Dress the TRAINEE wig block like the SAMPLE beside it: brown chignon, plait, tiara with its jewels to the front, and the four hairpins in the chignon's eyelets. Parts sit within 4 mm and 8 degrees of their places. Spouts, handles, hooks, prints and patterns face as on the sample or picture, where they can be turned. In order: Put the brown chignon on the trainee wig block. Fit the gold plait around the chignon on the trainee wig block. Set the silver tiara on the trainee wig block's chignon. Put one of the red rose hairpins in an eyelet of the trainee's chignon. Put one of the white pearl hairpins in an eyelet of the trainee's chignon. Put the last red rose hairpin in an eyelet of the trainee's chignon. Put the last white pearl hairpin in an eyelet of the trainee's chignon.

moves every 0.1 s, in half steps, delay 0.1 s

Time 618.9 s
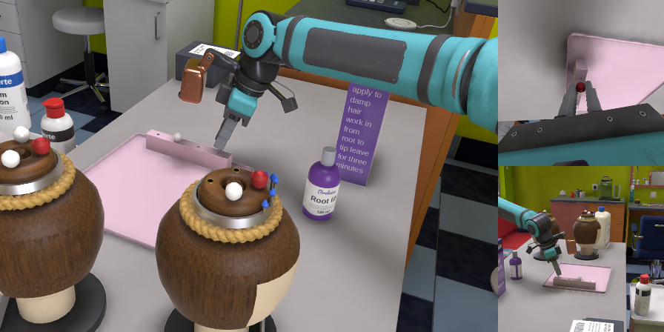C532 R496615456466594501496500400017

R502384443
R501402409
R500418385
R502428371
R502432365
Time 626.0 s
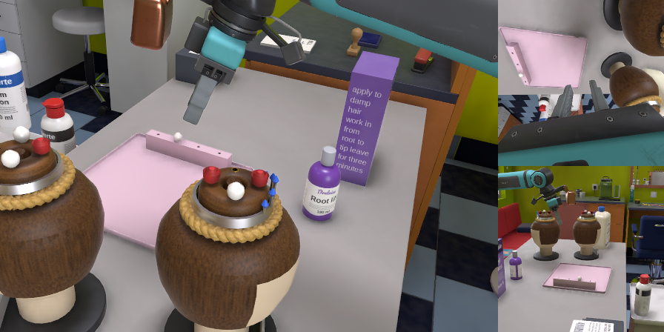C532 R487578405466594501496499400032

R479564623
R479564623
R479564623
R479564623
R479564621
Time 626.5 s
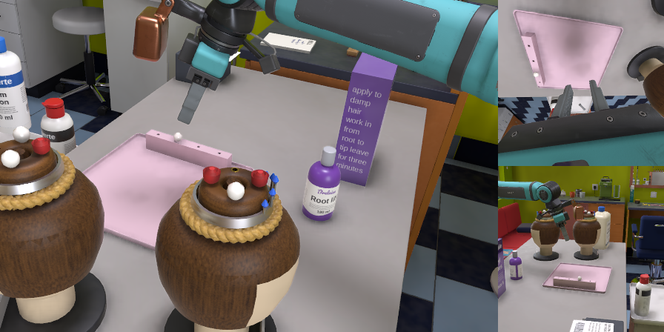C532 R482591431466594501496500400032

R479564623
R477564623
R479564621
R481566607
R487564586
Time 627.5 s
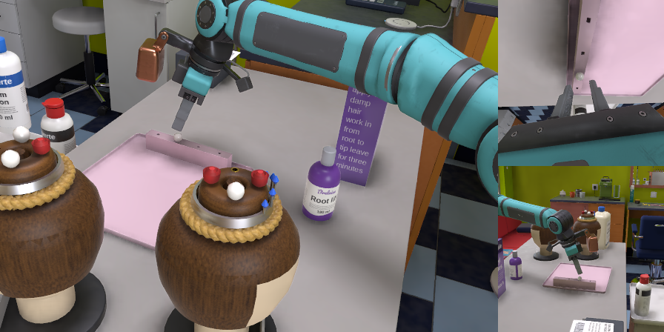C532 R475616465466594502496500400032

hold
R502498498
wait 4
R502496496
hold
hold
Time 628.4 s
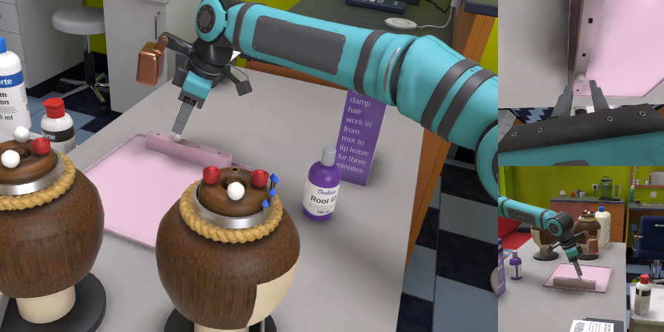C532 R475617465466594502495500400032

hold
hold
R502508500
R502522500
R502530498
R502530498
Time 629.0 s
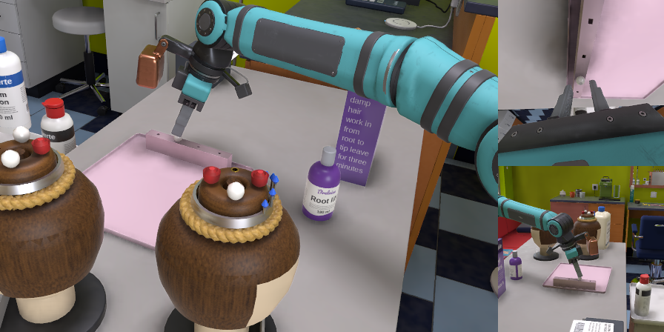C532 R475620465466594502495500400032

R502520498
R502512498
hold
hold
hold
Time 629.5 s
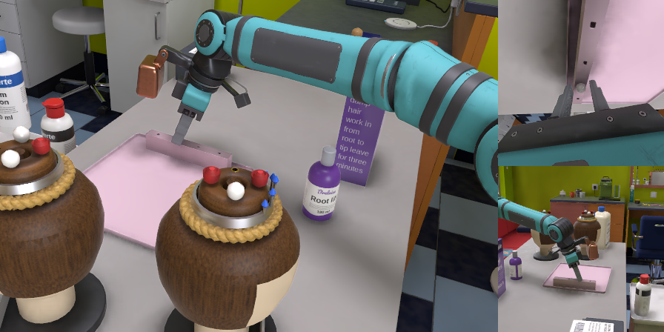C532 R474623465466594502495500400032

R502496500500500500482
hold
hold
R502498498
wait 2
R502478498
R502456498
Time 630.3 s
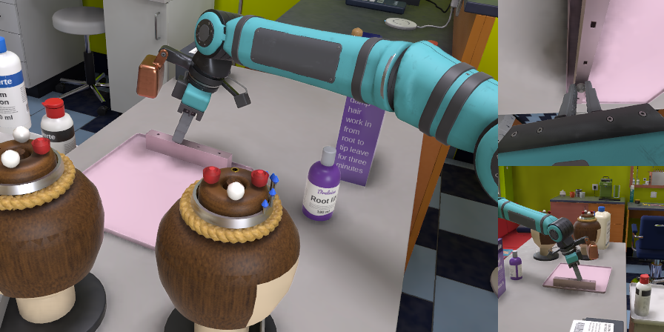C532 R474623465466594502495500400017

R504418496
R505394491
R509382475
R515388452
R522406421
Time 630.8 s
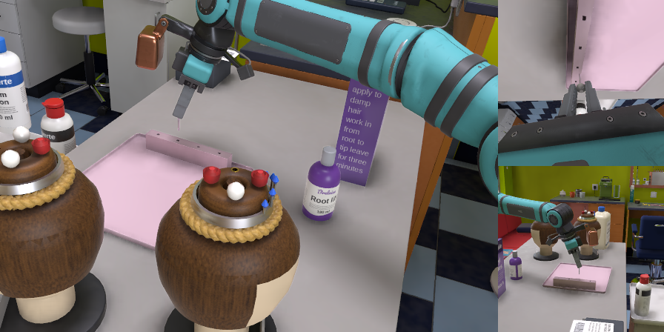C532 R475604463466594502495500400017

R529420394
R534432380
R537436371
R537438371
R537438371
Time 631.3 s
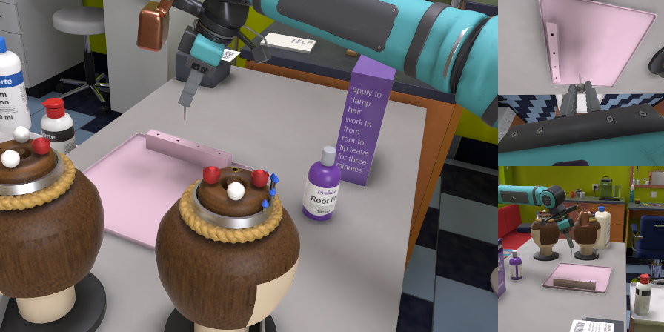C532 R482590440466594502495500400017

R537438369
R537438369
R538438369
R537438371
R537438371
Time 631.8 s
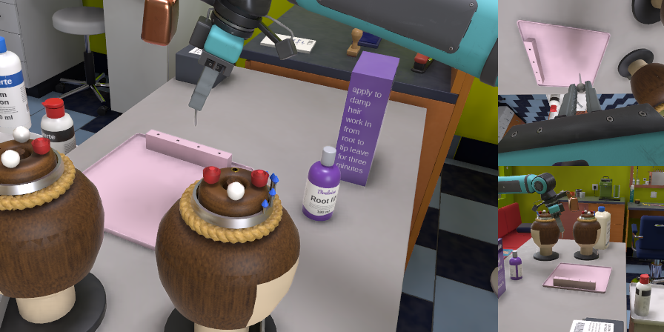C532 R489578414466594502495501400017

R537438371
R537438371
R537438371
R537438369
R537440369
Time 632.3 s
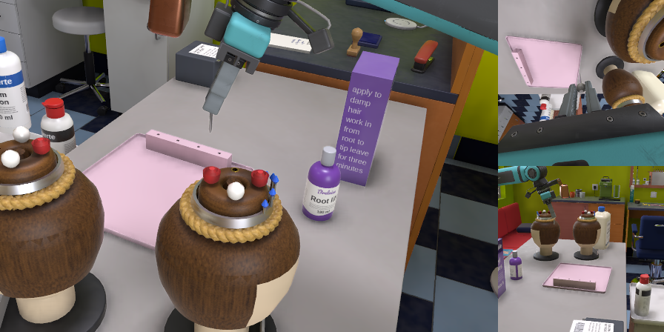C532 R496566388466594502495501400017

R537440371
R535442378
R531454394
R525472415
R518496444
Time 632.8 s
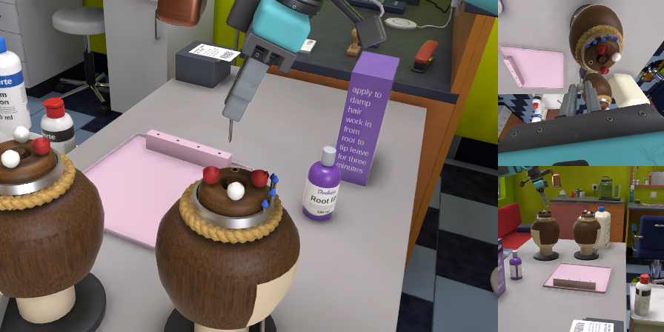C532 R502556365466594502495501400017

R511514467
R506518485
R503514494
R504506498
hold
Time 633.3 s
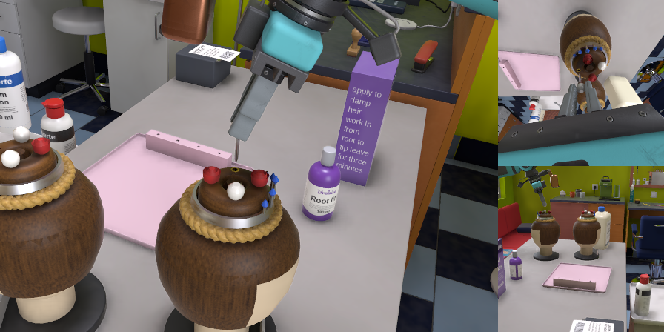C532 R503558361466594502495500400017

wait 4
R502500500
hold
hold
hold
R502502500
R500506502
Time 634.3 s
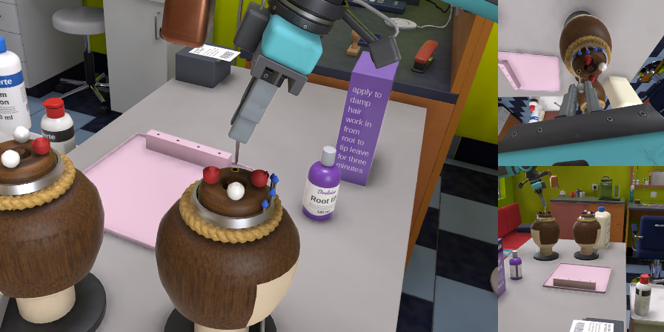C532 R503559361466594502495500400017

R500512502
R502516500
R504522500
R504526498
R506532499
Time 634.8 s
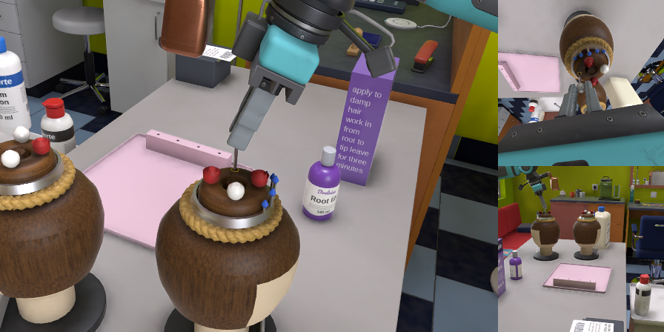C532 R503562361466594502495500400017

R506536497
R506536497
R506530497
R504522500
hold
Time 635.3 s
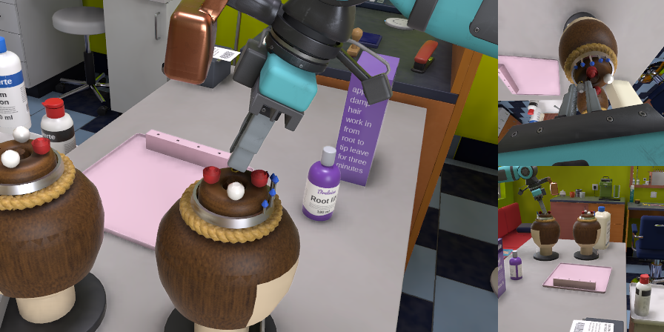C532 R504569361465594502495500400017

hold
hold
R502502498
hold
hold
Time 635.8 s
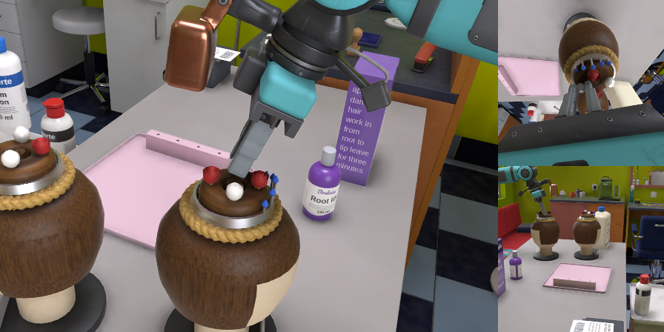C532 R504570361465594502495500400017

R502500498500500500509
R502498498
hold
R504496500
hold
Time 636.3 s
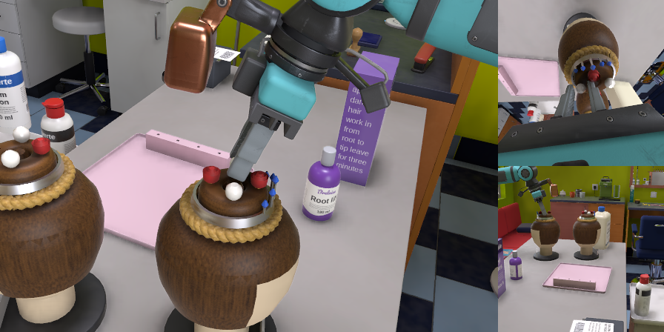C532 R504570361466594502495500400026

R504496500
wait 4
R502480500
R504462500
R510444497
R519436494
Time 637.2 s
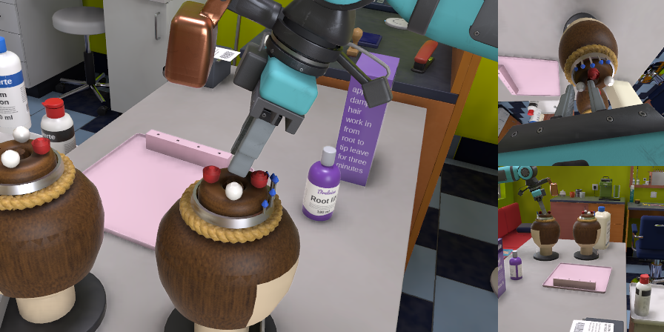C532 R504567361466594502495500400026

R539442488
R555452484500500500540
R554468482500500500540
R545480485500500500540
R527488491500500500540
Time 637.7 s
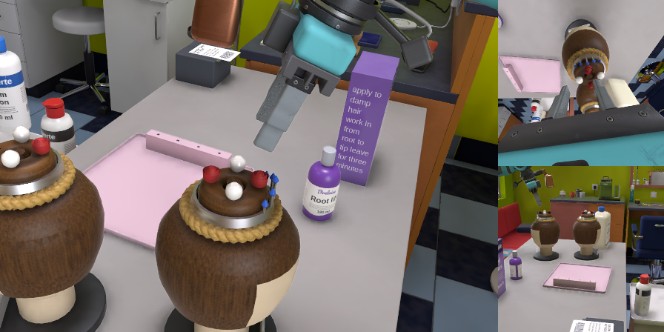C532 R512557359465594502495500400066

R517492494500500500536
hold
hold
hold
hold
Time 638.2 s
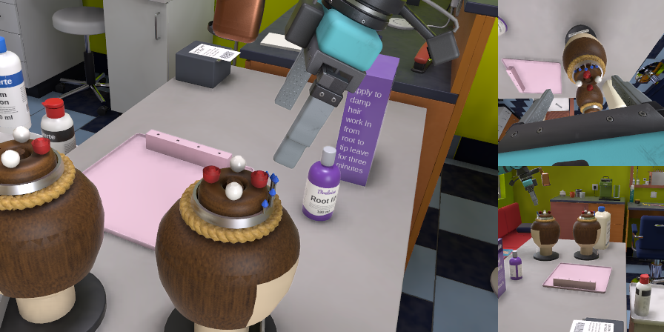C532 R515556358465594502495500400110

hold
hold
hold
hold
hold
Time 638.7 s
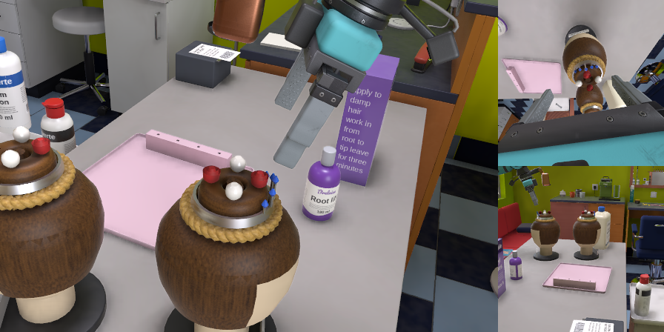C532 R515556358466594502495500400110

hold
hold
hold
hold
hold
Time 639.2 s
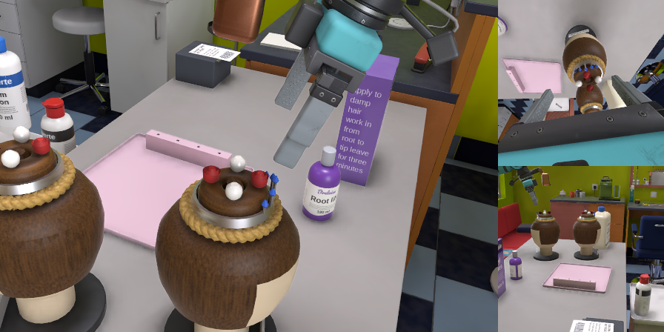C532 R515556358466594502495500400110

done
